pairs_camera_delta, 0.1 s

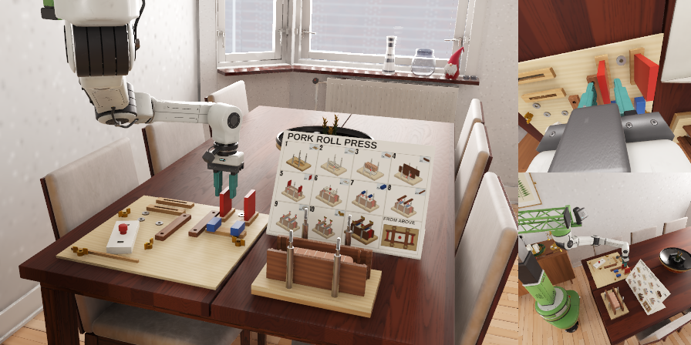R -97 58 1650, -2 94 34, 95 13 -30, 34. Base. Camera 694, 2 -94 -33

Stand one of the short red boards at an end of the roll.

position x=+0 y=-1 z=+0 grip=-34
